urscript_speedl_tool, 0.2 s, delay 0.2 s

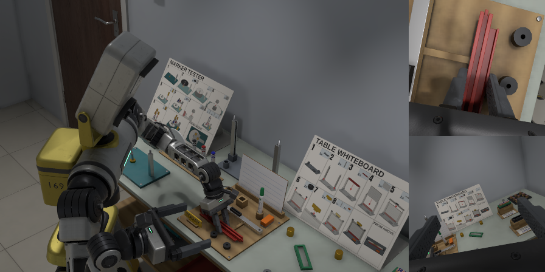R -8 830 890, 88 7 47, 46 10 -88, 110. L 92 1291 1381, 25 93 -27, -74 0 -67, 28. Base. Camera 1310, 1 55 83, 100 -2 0

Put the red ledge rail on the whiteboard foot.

speedl(in_tool([0.000, 0.000, 0.000, 0.00, 0.00, 0.00]), a=5) # right
rq_move(0) # right
speedl(in_tool([0.030, -0.044, -0.139, 0.00, 0.00, 0.00]), a=5) # left
rq_move(255) # left
set_base([0.000, 0.000, 0.00])
